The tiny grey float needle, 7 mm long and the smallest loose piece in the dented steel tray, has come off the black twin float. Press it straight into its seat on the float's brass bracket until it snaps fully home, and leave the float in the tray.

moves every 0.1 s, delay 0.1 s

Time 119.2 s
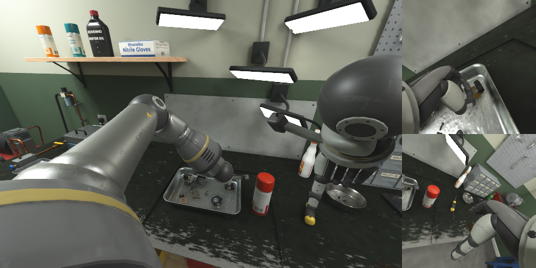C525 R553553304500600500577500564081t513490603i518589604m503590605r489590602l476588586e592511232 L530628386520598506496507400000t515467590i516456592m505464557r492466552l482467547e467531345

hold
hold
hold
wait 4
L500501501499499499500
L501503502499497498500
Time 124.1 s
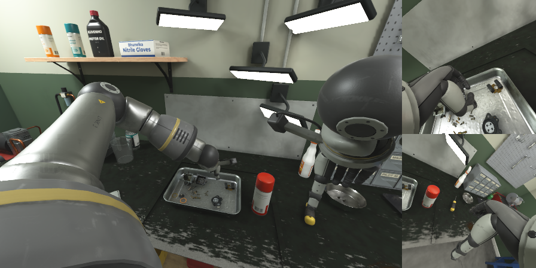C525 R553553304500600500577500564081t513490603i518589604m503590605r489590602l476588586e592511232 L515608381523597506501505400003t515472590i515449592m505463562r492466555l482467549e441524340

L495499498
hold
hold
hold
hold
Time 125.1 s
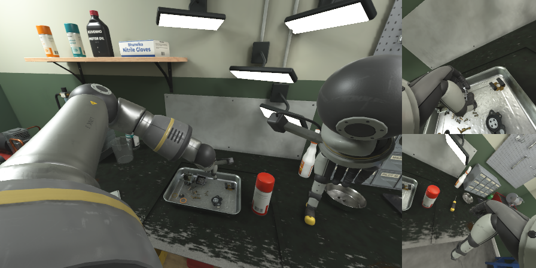C525 R553553304500600500577500564081t513490603i518589604m503590605r489590602l476588586e592511232 L514608381523597505501505400002t515472590i515449592m505464562r492466555l482467550e439524340

done
